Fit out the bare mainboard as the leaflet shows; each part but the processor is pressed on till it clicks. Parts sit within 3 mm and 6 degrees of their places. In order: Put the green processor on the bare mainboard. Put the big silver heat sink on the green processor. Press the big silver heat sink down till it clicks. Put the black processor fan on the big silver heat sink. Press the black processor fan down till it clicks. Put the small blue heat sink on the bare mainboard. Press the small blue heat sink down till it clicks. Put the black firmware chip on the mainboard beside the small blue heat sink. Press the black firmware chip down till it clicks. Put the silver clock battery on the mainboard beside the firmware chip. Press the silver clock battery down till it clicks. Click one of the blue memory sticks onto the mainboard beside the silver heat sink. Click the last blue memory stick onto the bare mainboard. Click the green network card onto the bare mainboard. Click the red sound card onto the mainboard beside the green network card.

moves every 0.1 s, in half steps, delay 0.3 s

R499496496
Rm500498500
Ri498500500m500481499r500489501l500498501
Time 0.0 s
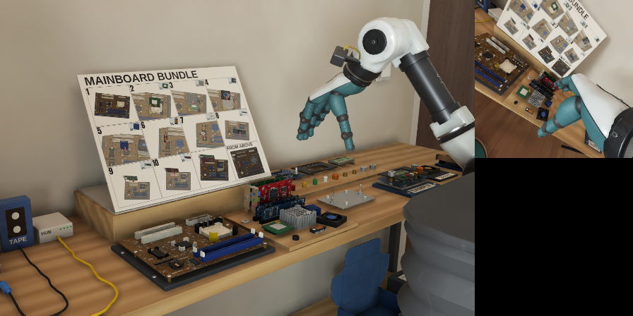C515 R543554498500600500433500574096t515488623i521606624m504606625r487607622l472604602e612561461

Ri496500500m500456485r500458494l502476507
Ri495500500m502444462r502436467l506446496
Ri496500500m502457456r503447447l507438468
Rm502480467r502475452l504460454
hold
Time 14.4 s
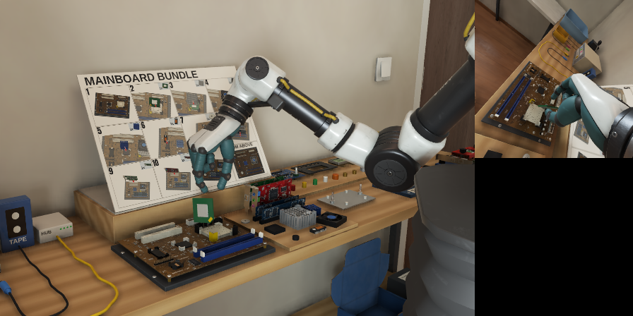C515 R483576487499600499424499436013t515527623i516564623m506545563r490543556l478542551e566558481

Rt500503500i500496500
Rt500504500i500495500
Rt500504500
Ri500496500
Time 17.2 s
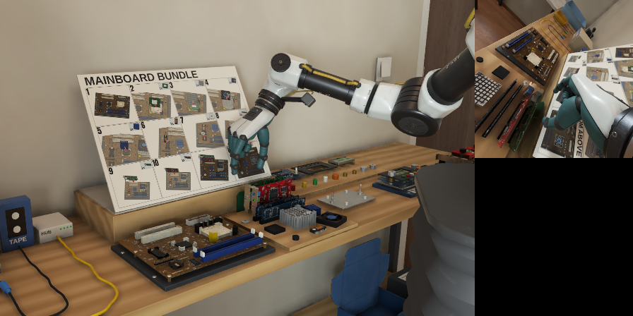C515 R506579536494600507422500437041t515508624i515585626m506543574r490541566l478539559e592538506

R501498497503500501500
R499512498511502507500
R497526497520502514500
R495538493526502520500
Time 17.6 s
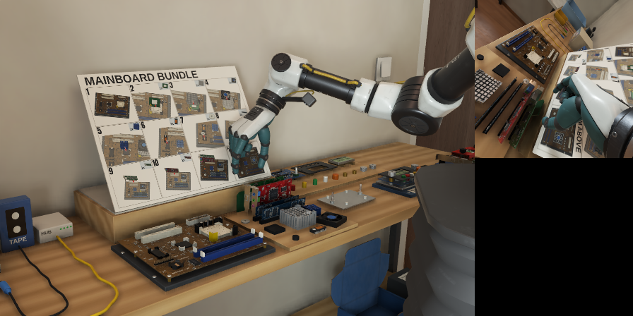C515 R506579536494600508422500437041t515508624i515585626m506543574r490541566l478539559e592538506

R496540495530502523500
R499536496521502518500
R499526498512502509500
R497512499503500503500
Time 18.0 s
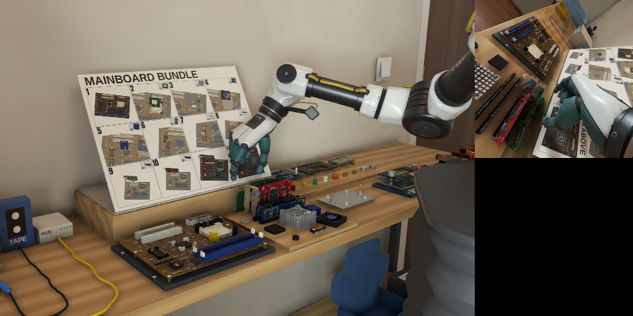C515 R505585536484596522421501438041t515508624i515585626m506543574r490541566l478539559e601541505

hold
R499498498
hold
hold
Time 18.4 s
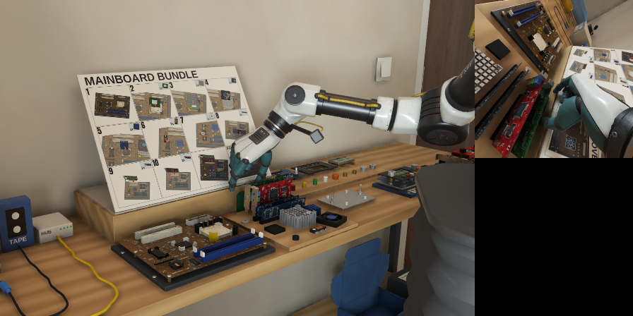C515 R504590537478593529421501439041t515508624i515585626m506543574r490541566l478539559e603543503

R501498497
R501502497
R501508497
R499510498
R499508498
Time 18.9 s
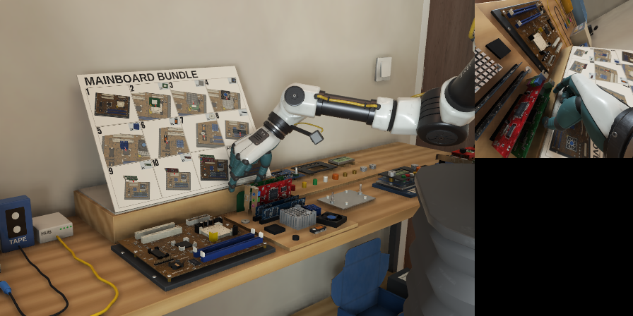C515 R504591537478593529421500439041t515508624i515585626m506543574r490541566l478539559e603543503

R499508498
R501510497
R501510497
R501508497
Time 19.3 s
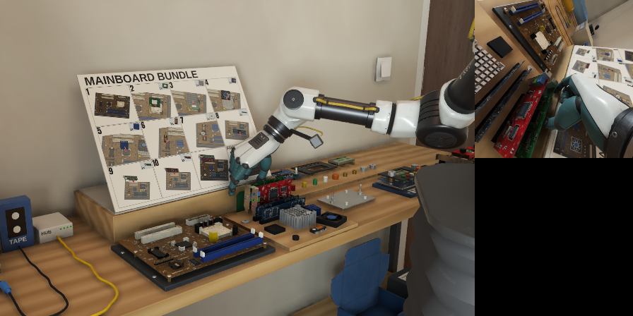C515 R504593537478593529421500439041t515508624i515585626m506543574r490541566l478539559e602545502

R499508498
R499506498501500502500
hold
hold
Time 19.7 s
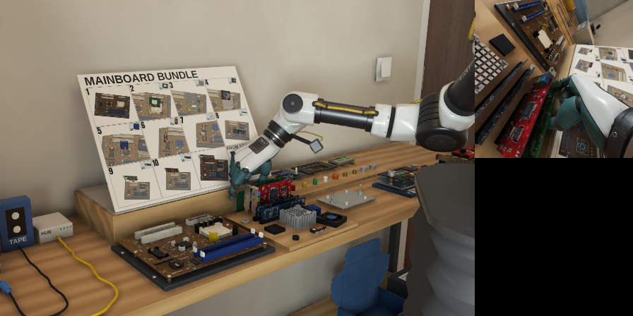C515 R504596537478593529421500439041t515508624i515585626m506543574r490541566l478539559e602546501

Rl501499500
hold
Rt500507501i499496500
R501496497t500506501i500496500
Rt500505500
R501496497t500502500i500496500
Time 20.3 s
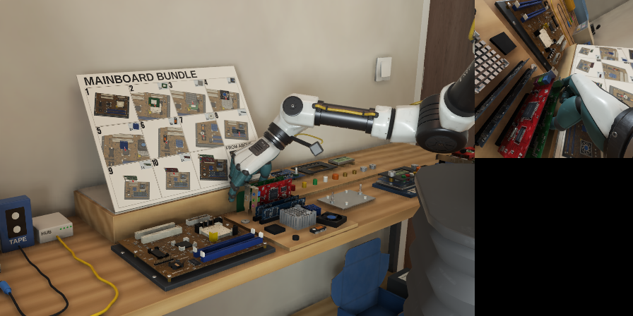C515 R504597537477593529421500439041t515508624i515585626m506543574r490541566l479539559e602546501

Rt500502500i500495500
Rt500503500i500495500
Rt500503500i500495500
Rt500500499i500499500
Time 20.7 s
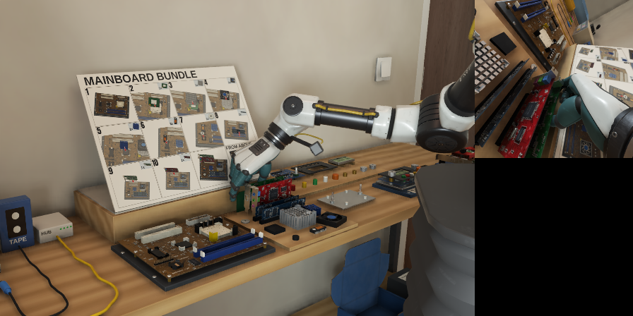C515 R504596537477593529421500439033t515514625i515581626m506543574r490541566l479539559e602546501

Rt500504499i500495499m500500499
Rt501509499i501491499m500500497r500500497l500501498
Rt501512499i501488498l501500497
Rm500500497r500500497
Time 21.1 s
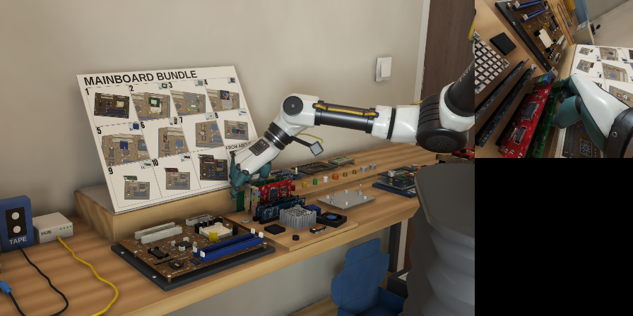C515 R504596537478593529421500439031t515515624i515578626m506543574r490541566l479539559e602546501

Rt501512498i501488498m500500497r500500497l501500497
Rt500508499i500493499m500500497r500500497
Rt499497501i499504502m500500503r500500502l500500501
Rt499498502i499502502m500500505r500500505l500500504
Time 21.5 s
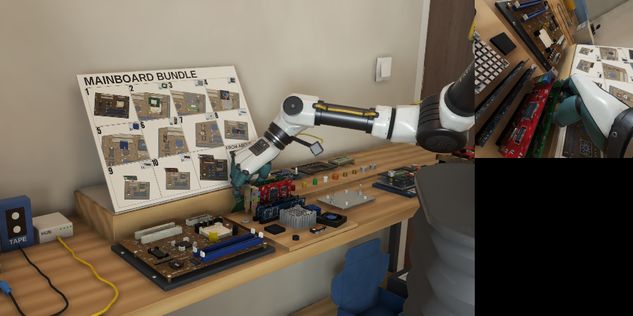C515 R504596537478593529421500439013t516526623i516566624m506543570r490540562l479539556e602546501

Rt499500501i499500501
Rt500504500i500496500
Rt500506500i500495500l500500501
Ri500496500
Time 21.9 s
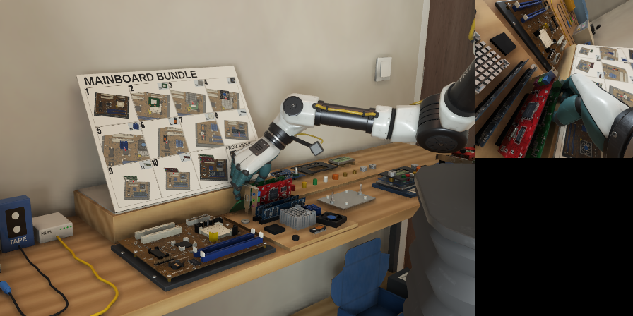C515 R504596537478593529421500439014t515526624i515567625m507543573r490540565l479539558e602546501

Rt500504500i501495500
Rt500504500i501495500
Rt500504500i501495500
Rt500504500i500495500
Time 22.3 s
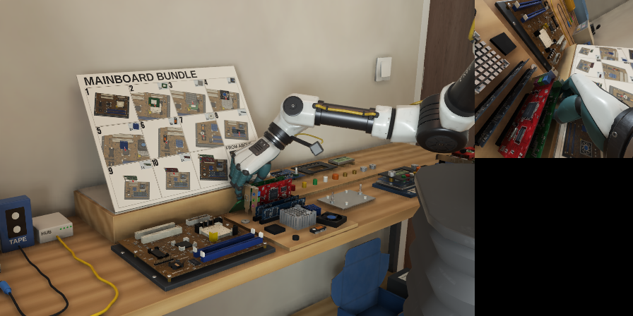C515 R504596537478593529421500439005t515532624i515561625m507543574r490540566l479539560e602546501

Rt500504500i500495500
Rt499504500i500495500
Rt500502500
R501490497t500486500i499517499
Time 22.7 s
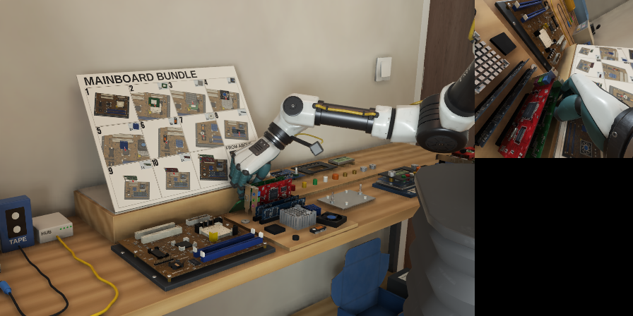C515 R504596537478593529421500439000t515537624i516555626m506543574r490540566l479539560e602546501

R502478495t500471499i499534497
R504464494t500463500i499547496
R504456494t500461499i500540498
R504456492501502497500t500473498
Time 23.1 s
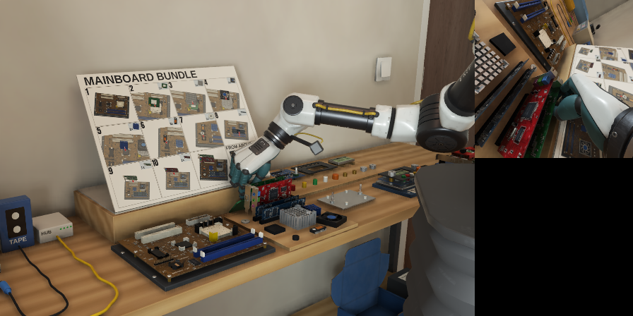C515 R505595536478593529421500439013t515527625i515567626m506543574r490540566l479539560e603545501

R502460493502506493500t500485498i500508500
R498468494502512487500
R496474495502516482500
R496478495503520480500
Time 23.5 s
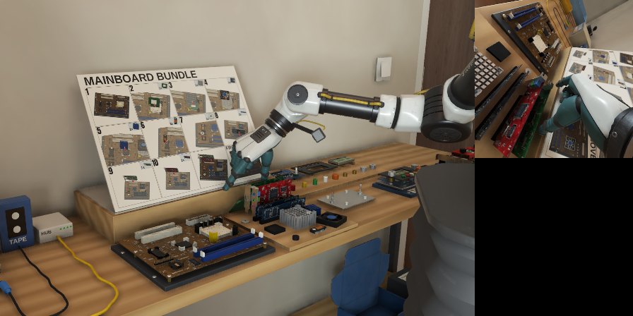C515 R505588536479593530420501440070t515490624i515607623m506543574r490540566l479539560e605542504

R498478494503520480500
R497480492503520480500
R497480492503518478500
R497482492503518478500
